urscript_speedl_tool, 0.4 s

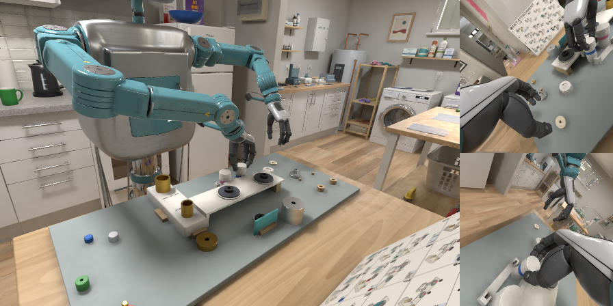R 52 342 720, 1 100 2, 69 -2 72, 30, tips 15 23 124, 24 69 125, 7 68 126. L 193 314 908, 1 100 -2, -51 2 86, 52, tips 15 -13 124, 24 -80 125, 6 -80 126. Base. Camera 436, 2 39 92, 100 -5 0

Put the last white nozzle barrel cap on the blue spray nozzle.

speedl(in_tool([0.000, 0.000, 0.001, 0.01, -0.02, 1.46]), a=5) # right
rq_move(214) # right
set_thumb([0.001, 0.005, -0.001]) # right
set_index([-0.001, -0.004, -0.001]) # right
set_middle([0.000, -0.004, -0.002]) # right
speedl(in_tool([0.000, 0.000, 0.000, 0.00, 0.00, 0.00]), a=5) # left
rq_move(116) # left
set_thumb([0.000, 0.000, 0.000]) # left
set_index([0.000, 0.000, 0.000]) # left
set_middle([0.000, 0.000, 0.000]) # left
set_base([0.000, 0.000, 0.000])
